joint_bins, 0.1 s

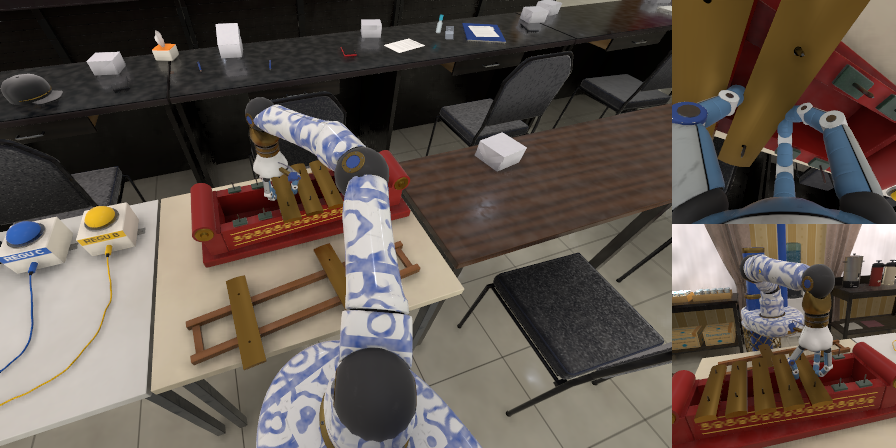R joints -139 -69 -111 59 -61 83 -60, 647 -148 128, 0 1 -100, 31 95 2, 31, tips 0 -54 146, 6 5 143, -6 5 143. Torso joints 492. Base. Camera 4 104 754, 53 -39 -75, -59 -81 0

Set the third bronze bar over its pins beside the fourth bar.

128 128 128 128 128 128 128 28 128 120 132 131 133 132 126 133 131 128 128 128 128
